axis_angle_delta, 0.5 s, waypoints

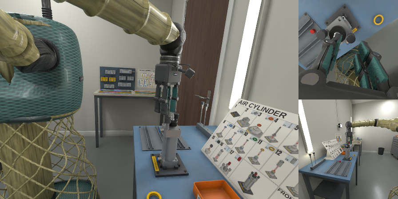R 605 -413 244, 0 0 -100, -82 -57 0, 36. Base. Camera 471 -862 376, 16 96 -22, 99 -15 6

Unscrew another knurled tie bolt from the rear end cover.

position: -0.1 0.0 -0.5; rotation: -0.41 0.91 0.00 0.6
base: 0.0 0.0 0.0
